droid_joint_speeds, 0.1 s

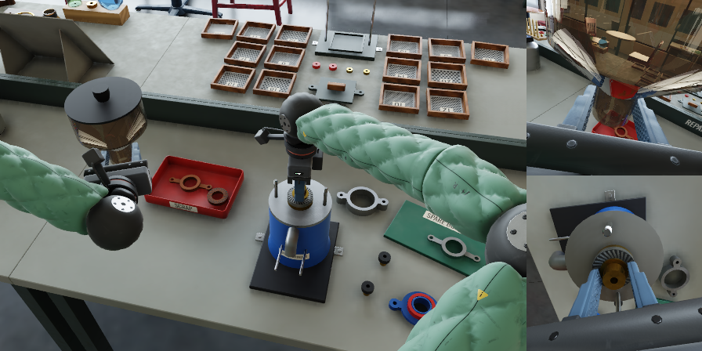R joints 123 32 -125 96 -63 73 131, 814 -143 209, 0 0 -100, 98 19 0, 35. L joints 133 36 -121 137 -137 109 -59, 669 181 371, 86 48 -16, 49 -87 0, 47. Torso joints 504. Base. Camera 103 -318 1016, 65 24 -72, 31 -95 -4

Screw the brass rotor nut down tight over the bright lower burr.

[-0.18, 0.09, 0.28, 0.00, -0.19, 0.19, -1.98, 0.68, 0.01, 0.00, 0.00, 0.00, 0.01, 0.00, -0.01, 0.66, -0.004, 0.000, 0.000, 0.00]
